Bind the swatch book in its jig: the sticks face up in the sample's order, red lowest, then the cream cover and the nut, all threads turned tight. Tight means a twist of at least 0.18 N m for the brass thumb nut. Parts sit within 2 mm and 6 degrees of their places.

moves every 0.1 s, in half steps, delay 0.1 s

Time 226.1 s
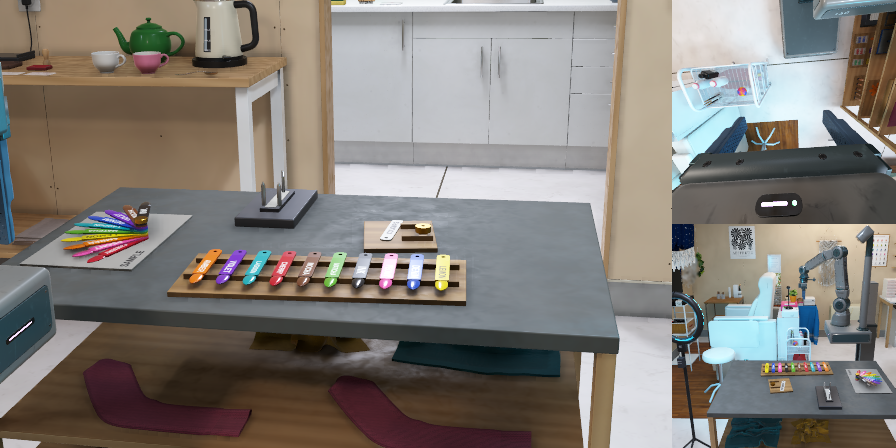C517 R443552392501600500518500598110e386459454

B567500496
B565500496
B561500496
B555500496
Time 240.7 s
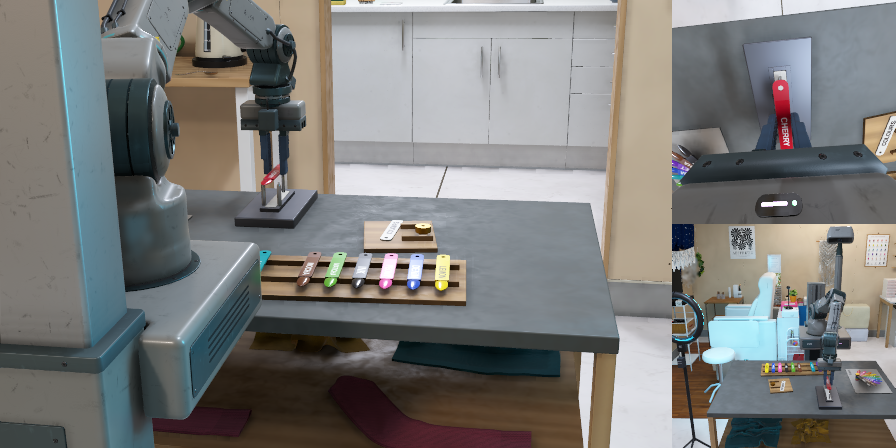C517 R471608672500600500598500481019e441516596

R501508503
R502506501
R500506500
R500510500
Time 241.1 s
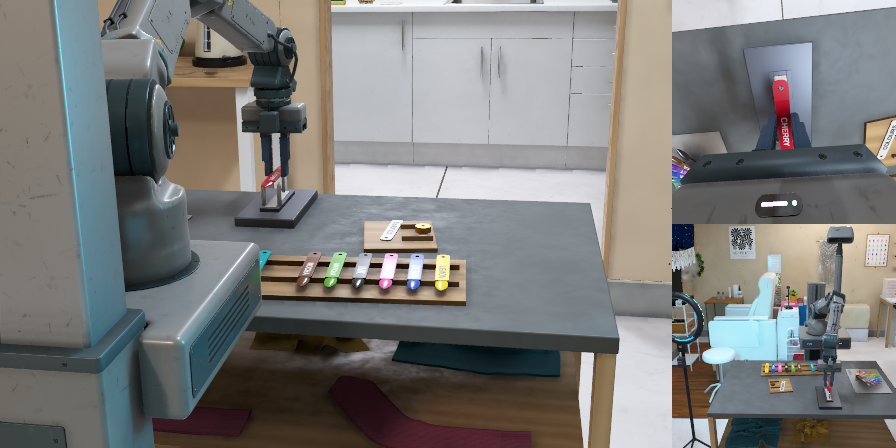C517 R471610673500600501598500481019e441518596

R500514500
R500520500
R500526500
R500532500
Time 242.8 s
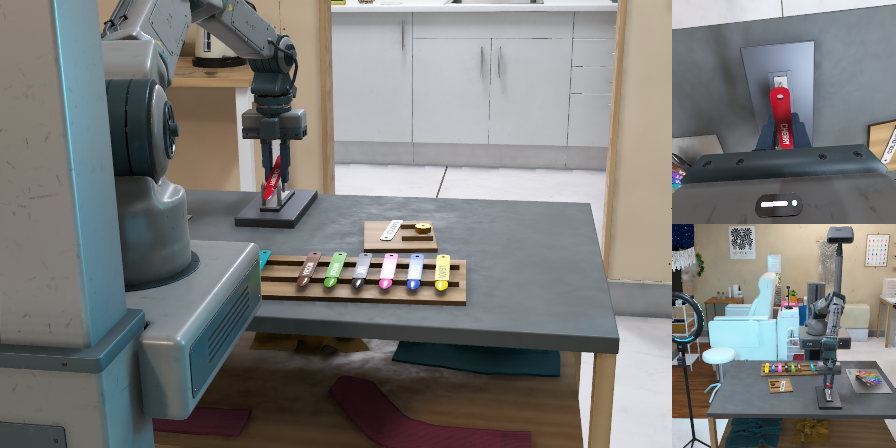C517 R471611673500600501598500481019e441519597

R490470478
R487490474
R492500482
hold
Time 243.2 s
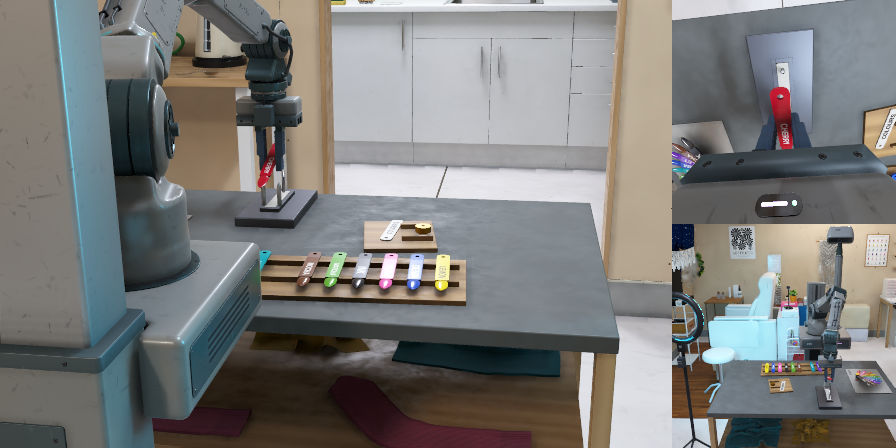C517 R469606668500600500598500481019e439512594

R501500498
hold
hold
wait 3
R503502506482500503500
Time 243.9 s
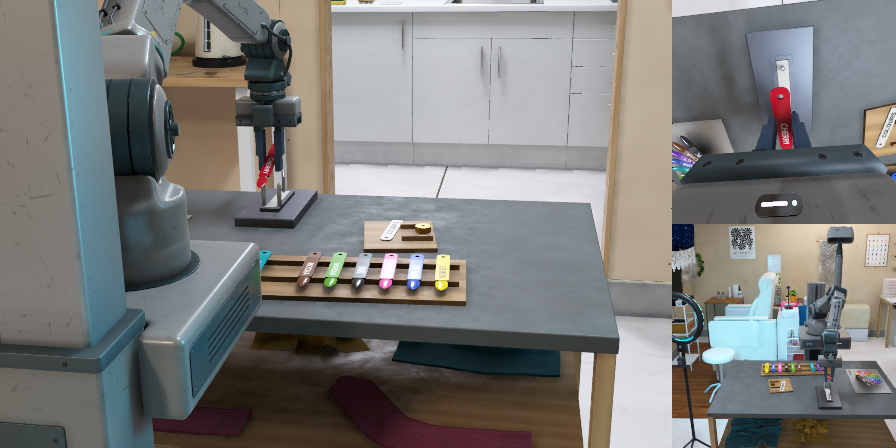C517 R469606668500600500598500481019e438511593

R506502513466500506500
R508508514466500506500
R507506509476502505500
R507502504482502503500e534596520
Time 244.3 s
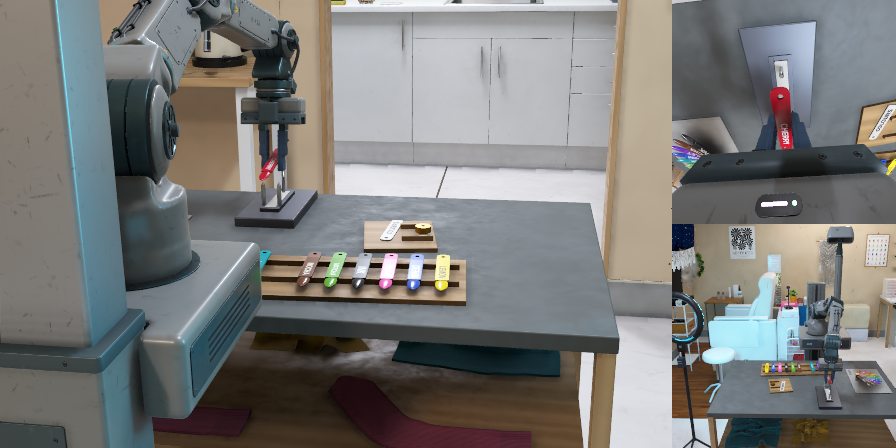C517 R470607670497598480598499481019e445526599

R509502505485502503500e530608516
R501508503487500502500e530602508
R491510499e520564505
R491508499497498501500e509528501
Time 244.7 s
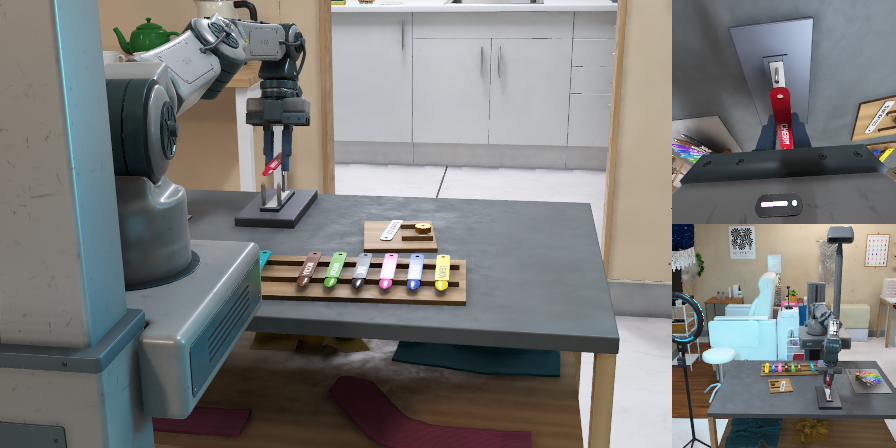C517 R471608670496595470598498480019e452547602

hold
hold
hold
hold
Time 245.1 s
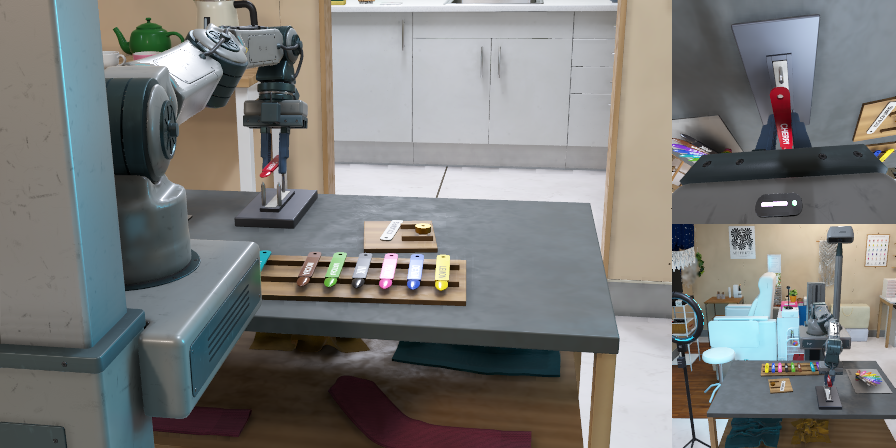C517 R470608670495595470598499481019e453550602

R502492492503500499500
R504484481504500500500
R502474469508498498500
R505472456513496498500
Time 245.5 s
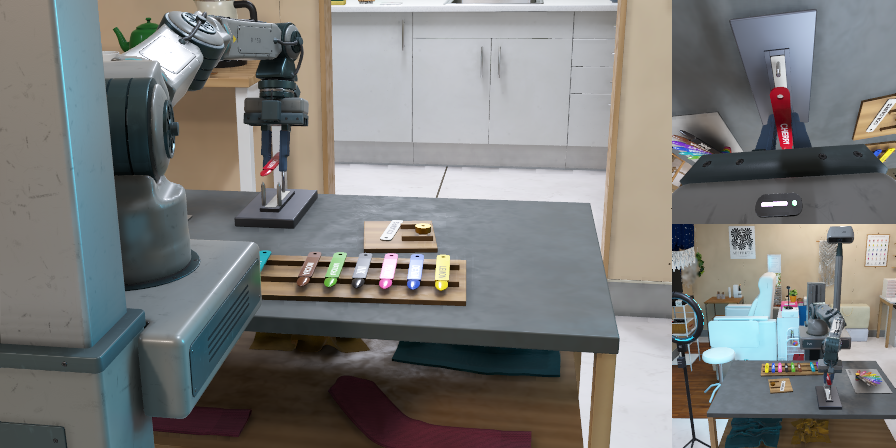C517 R470607668495596472598499481019e444544603

R506470450515496497500
R507472441515496497500
R510480427520496498500
R511488411523496497500e425416451
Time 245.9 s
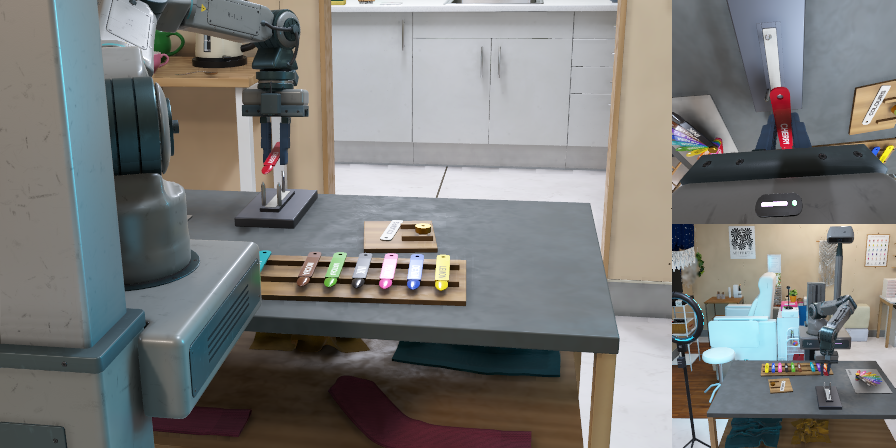C517 R472601657497599483599500484019e426526598

R512496398524496495500e434420447
R511504391519496495500e452426448
R512508386511496497500e471436455
R513510384e486448461
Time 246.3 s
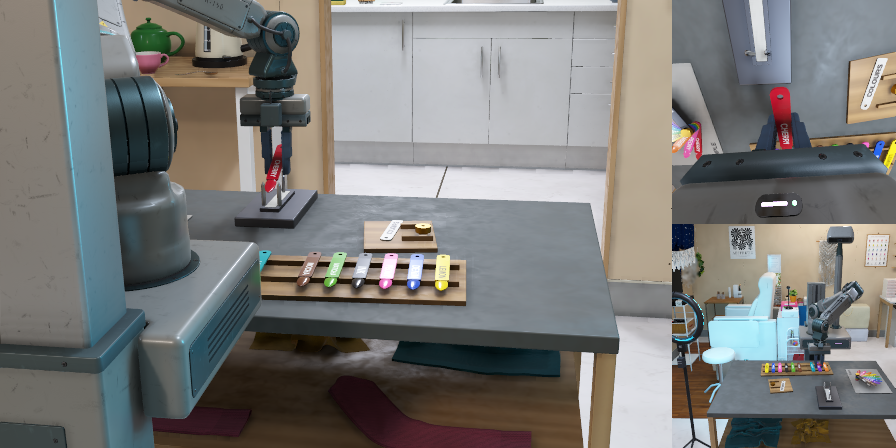C517 R474601636500600500599500487019e412508587

R512516386e495458469
R511524388499502502500e503466476
R509532391e509474485
R509542394e517482491
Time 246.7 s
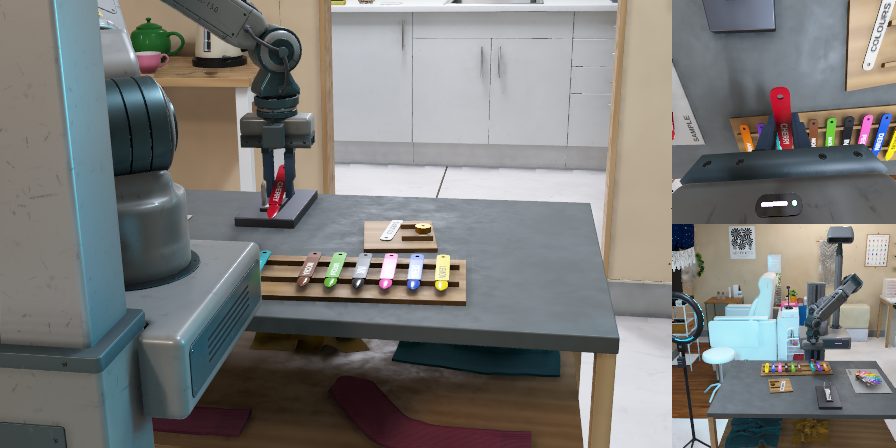C517 R477605612500600501599500487019e410498580

R510548401
R509548415
R507538437
R505526461
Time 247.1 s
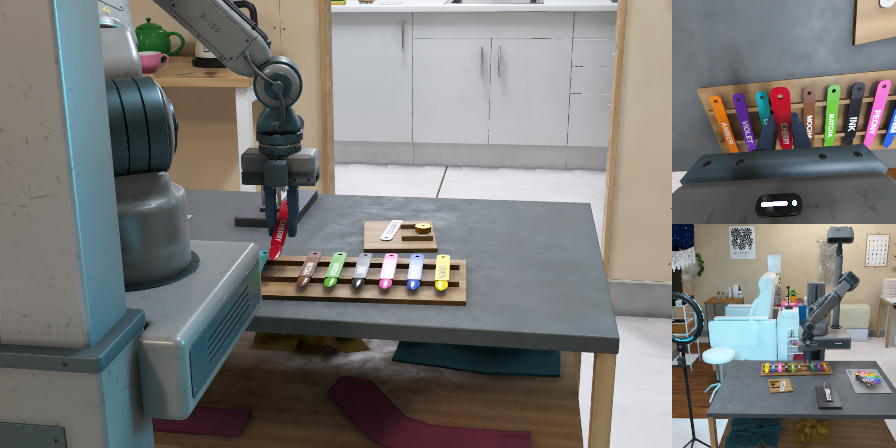C517 R479614592500600501599500487019e416495579

R501512482
hold
hold
hold
hold
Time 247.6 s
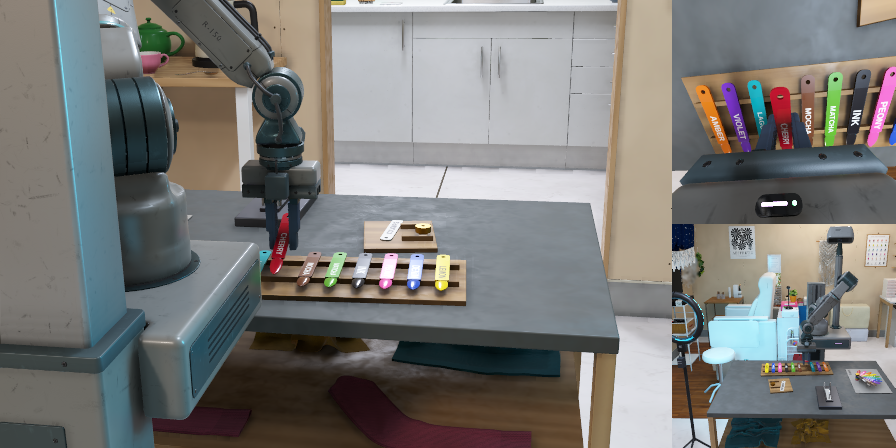C517 R479617589500600500599500487019e418495580

R501500498
hold
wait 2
R498510499
R498520499
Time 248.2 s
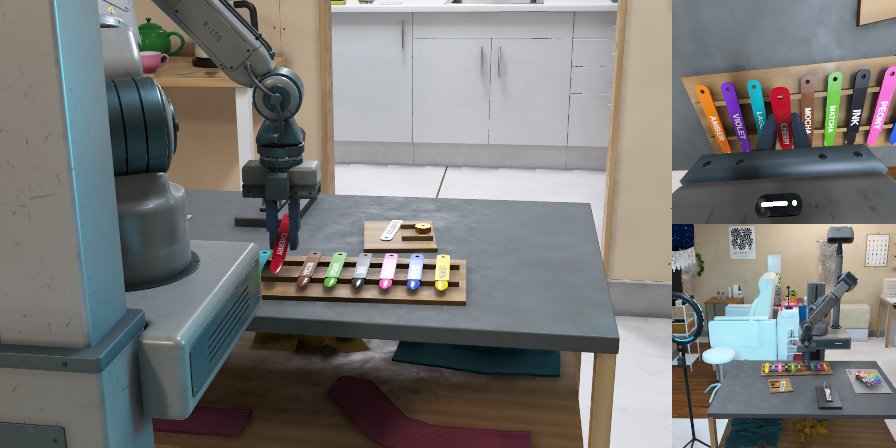C517 R479617589500600500599500487019e418495580

R499526497
R501524498
R501520498
R500518500
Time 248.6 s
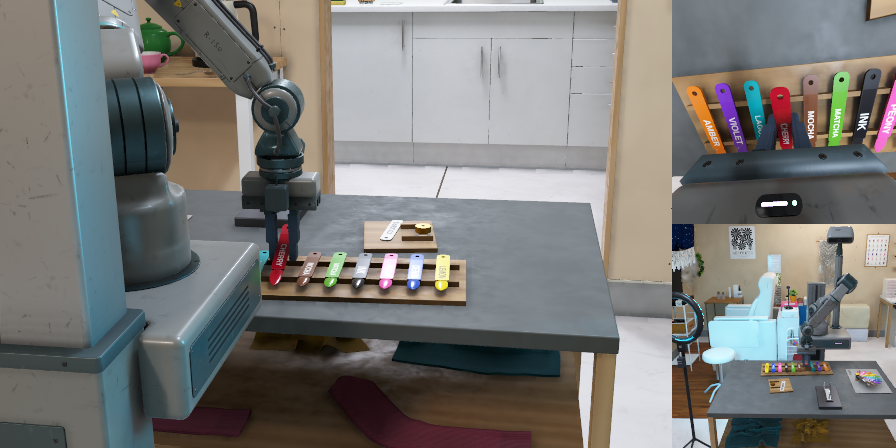C517 R479622588500600500599500487019e420498583

R500514500
R500514500
R501512498
R500508500500500500512
